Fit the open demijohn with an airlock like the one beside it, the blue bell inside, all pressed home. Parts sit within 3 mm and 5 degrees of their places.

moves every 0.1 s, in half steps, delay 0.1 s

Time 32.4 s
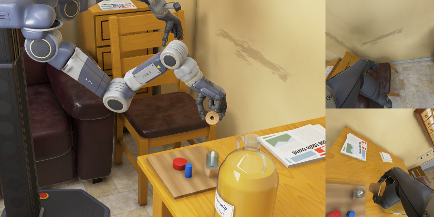C527 R546671579506599489600494495021t515522624i516571625m507545562r490543556l478541551e469673615 L515664727503600495440498420096t515512623i521394624m504394625r487393622l472396602e454619772

R514454449464496501500
R515456448465494499500
R516458449467494500500
R516458446464494501500
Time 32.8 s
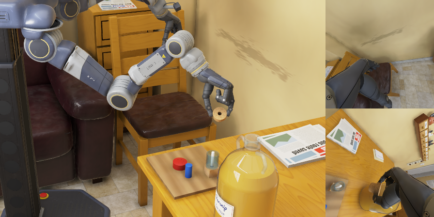C527 R550661566506593463600494501021t515522624i516571625m507545562r490543556l478541551e472668609 L515664727503600495440498420096t515512623i521394624m504394625r487393622l472396602e454619772

R516460441464494501500t504526493
R517462440464494501500
R521462435465494499500
R524464430465494499500
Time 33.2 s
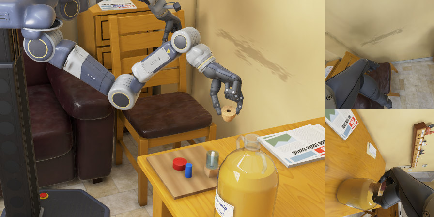C527 R554652552507579439600496507021t516521624i516571625m507545562r490543556l478541551e475664602 L515664727503600495440498420096t515512623i521394624m504394625r487393622l472396602e454619772

R524468425467494500500
R525472421468494501500
R525478424472496499500
R523486431477496499500
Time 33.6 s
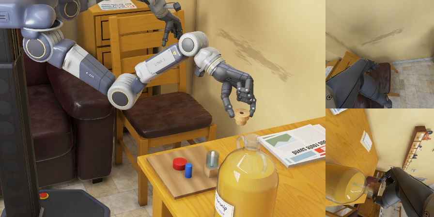C527 R560645534509562422599499511021t516521624i516571625m507545562r490543556l478541551e475659594 L515664727503600495440498420096t515512623i521394624m504394625r487393622l472396602e454619772

R520494444486496500500
R517500456494498498500
R511506469
R505508482
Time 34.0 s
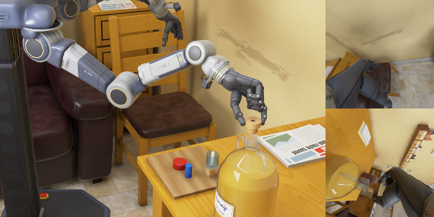C527 R565644522511555417599501513021t516521624i516571625m507545562r490543556l478541551e476655588 L515664727503600495440498420096t515512623i521394624m504394625r487393622l472396602e454619772

R500506493
R498502499
hold
hold
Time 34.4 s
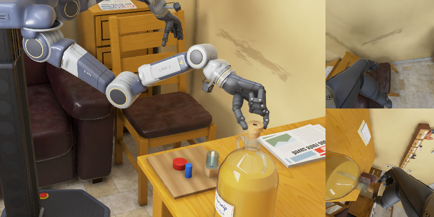C527 R566645520511555417599500513021t516521624i516571625m507545562r490543556l478541551e476654586 L515664727503600495440498420096t515512623i521394624m504394625r487393622l472396602e454619772

hold
hold
R496498502
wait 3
R498498503501500503500
R498502503500500504500
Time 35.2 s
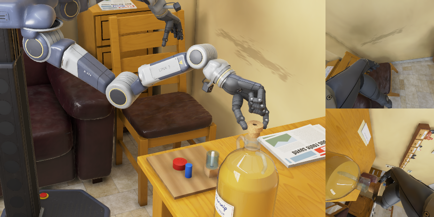C527 R566645520511555417599500513021t516521624i516571625m507545562r490543556l478541551e475655586 L515664727503600495440498420096t515512623i521394624m504394625r487393622l472396602e454619772

R498506503498500506500
R498508503498502506500
R498506503
R497506501502500501500
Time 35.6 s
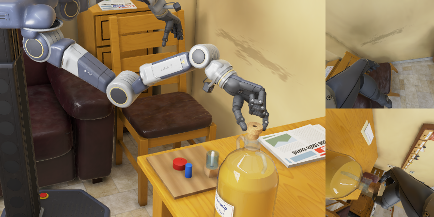C527 R566647521508554416599505512021t516521624i516571625m507545562r490543556l478541551e476654587 L515664727503600495440498420096t515512623i521394624m504394625r487393622l472396602e454619772

R497508501
R497508501
R497508501
R497508501
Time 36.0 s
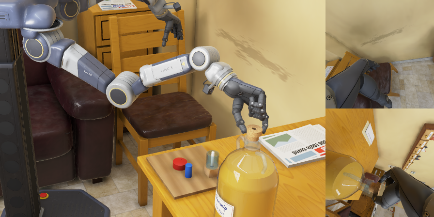C527 R566649521508555417599505513021t516521624i516571625m507545562r490543556l478541551e476654587 L515664727503600495440498420096t515512623i521394624m504394625r487393622l472396602e454619772

R497508501
R497508501
R497508501
R497508501
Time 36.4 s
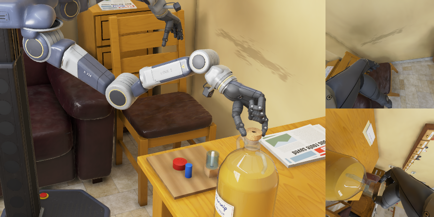C527 R566651521508555417599505513021t516521624i516571625m507545562r490543556l478541551e475656587 L515664727503600495440498420096t515512623i521394624m504394625r487393622l472396602e454619772

R497504501
R497502501
hold
hold
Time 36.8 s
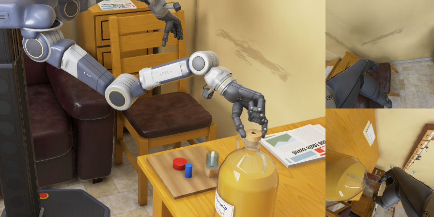C527 R566652521508555417599505513021t516521624i516571625m507545562r490543556l478541551e475656587 L515663727503600495440498420096t515512623i521394624m504394625r487393622l472396602e454619772

Rt501514497i501487497
R497500501t501500500i501500500
Rt500499500i500501500
Rt500497500i500502500
Rt500497500i500503500
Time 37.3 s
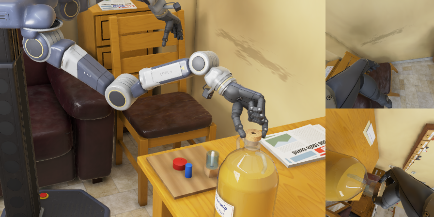C527 R566652521508555417599505513025t516519624i516573625m507545562r490543556l478541551e475656587 L515664727503600495440498420096t515512623i521394624m504394625r487393622l472396602e454619772

Rt500493500i500507500m500499503r500499502l500499502
R497496501t500495500i500506500m500499506r500496503l500499504
Rt499497500r500499505l500499503
Rt499500500i499501500m500500506r500499503l501499505
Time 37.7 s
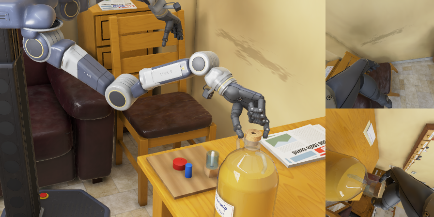C527 R566652521508555417599505513033t516513624i516579625m507544567r490541558l478540554e475656587 L515664727503600495440498420096t515512623i521394624m504394625r487393622l472396602e454619772

Rm500500506r500501505
Rm500499505r500499505l501499504
R497496501r500499504l500500502
R497490501r500500502l500500501
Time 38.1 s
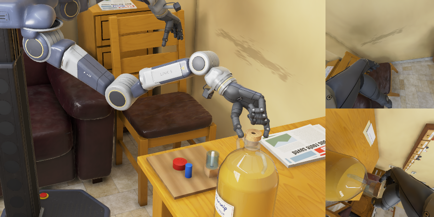C527 R566652521508555417599505513033t515513624i515580625m507543573r490540564l479539559e475656587 L515664727503600495440498420096t515512623i521394624m504394625r487393622l472396602e454619772

R497478501r500500501
R497466501
R497456501
R497456501
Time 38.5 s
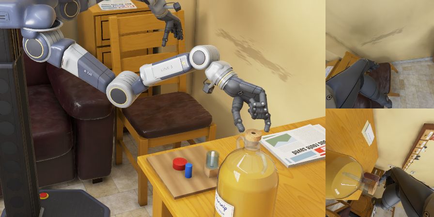C527 R566647521508555417599505513033t515514624i515580625m507543574r490540566l479539559e476654587 L515664727503600495440498420096t515512623i521394624m504394625r487393622l472396602e454619772

R497462501
R497472501503502495500e508482505
R497482501512508489500
R496488502517514485500
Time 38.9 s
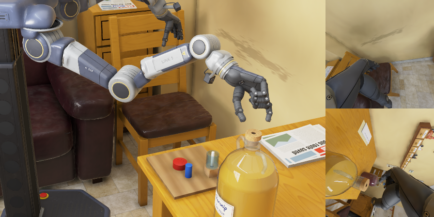C527 R566640521508557418599502511033t515514624i515580625m507543574r490540566l479539559e478649586 L515664727503600495440498420096t515512623i521394624m504394625r487393622l472396602e454619772

R495492504521516482500
R497496505523516479500
R495496504523518479500
R495498504523518479500
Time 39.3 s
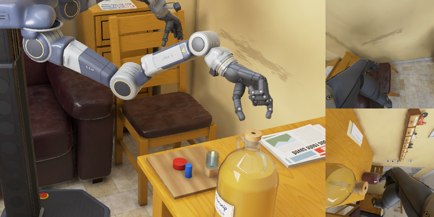C527 R566639522507569428599487498033t515514624i515580625m507543574r490540566l479539559e479647587 L515664727503600495440498420096t515512623i521394624m504394625r487393622l472396602e454619772

R495496504523516479500
R496498502523516479500
R494498501523518479500
R494498501522518481500
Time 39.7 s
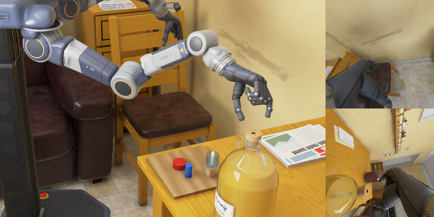C527 R565639523511579440594473481033t515514624i515580625m507543574r490540566l479539559e479647589 L515664727503600495440498420096t515512623i521394624m504394625r487393622l472396602e454619772

R494500501522516481500
R496498502523516479500
R496500502523518479500
R494500501523518479500
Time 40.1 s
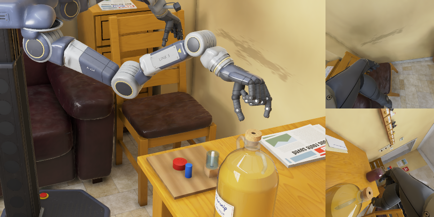C527 R565640524517587453586464463033t515514624i515580625m507543574r490540566l479539559e479647590 L515664727503600495440498420096t515512623i521394624m504394625r487393622l472396602e454619772

R494500501523516479500
R494500501522516481500
R494500501522516481500
R494500501523518479500
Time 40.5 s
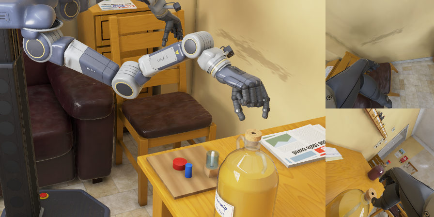C527 R565640524525591466574459446033t515514624i515580625m507543574r490540566l479539559e479648591 L515664727503600495440498420096t515512623i521394624m504394625r487393622l472396602e454619772

R494500501523518479500
R494500501523516479500
R494502501523516479500
R494502501522518481500
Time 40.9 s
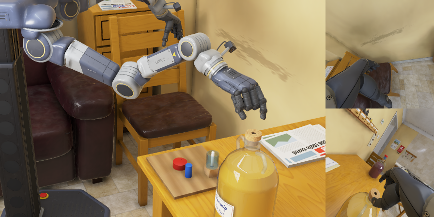C527 R564641525537591479559460430033t515514624i515580625m507543574r490540566l479539559e480649593 L515664727503600495440498420096t515512623i521394624m504394625r487393622l472396602e454619772

R494502501522518481500
R494502501523516479500
R496504502523516479500
R495502504523516479500
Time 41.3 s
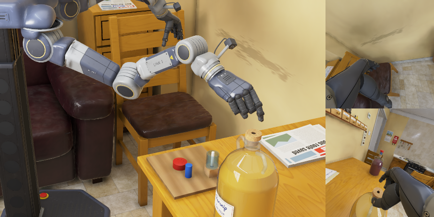C527 R564641525549587489542465416033t515514624i515580625m507543574r490540566l479539559e480651596 L515664727503600495440498420096t515512623i521394624m504394625r487393622l472396602e454619772

R493504503523518479500
R494504501522518481500
R494504501524516482500
R495504504523516479500
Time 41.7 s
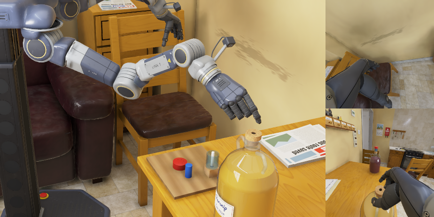C527 R564642526561579496526476406033t515514624i515580625m507543574r490540566l479539559e480652598 L515664727503600495440498420096t515512623i521394624m504394625r487393622l472396602e454619772

R495504504523518479500
R496504502523518479500
R495506504523516479500
R495508504521514482500
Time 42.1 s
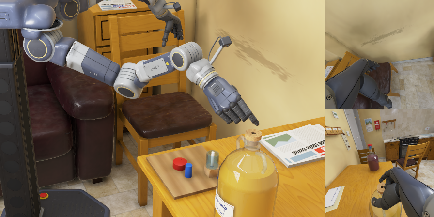C527 R564643527573568501510491401033t515514624i515580625m507543574r490540566l479539559e480654602 L515664727503600495440498420096t515512623i521394624m504394625r487393622l472396602e454619772

R496508502515512488500
R496504502507506493500
R496500502502502497500
hold
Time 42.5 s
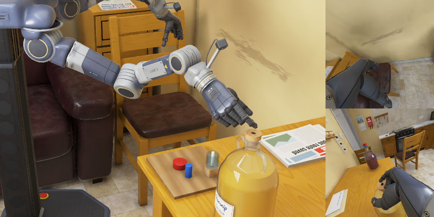C527 R564645528579562502503500400033t515514624i515580625m507543574r490540566l479539559e479655604 L515664727503600495440498420096t515512623i521394624m504394625r487393622l472396602e454619772

hold
R498508499e502498504
R498516499
R499516502
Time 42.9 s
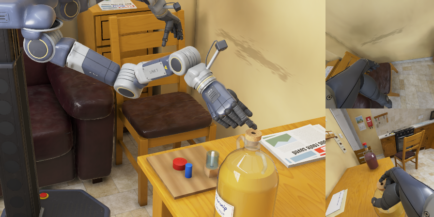C527 R564646527579562502502500400033t515514624i515580625m507543574r490540566l479539559e479655605 L515664727503600495440498420096t515512623i521394624m504394625r487393622l472396602e454619772

R497514501
R497514501
R497514501
R497514501
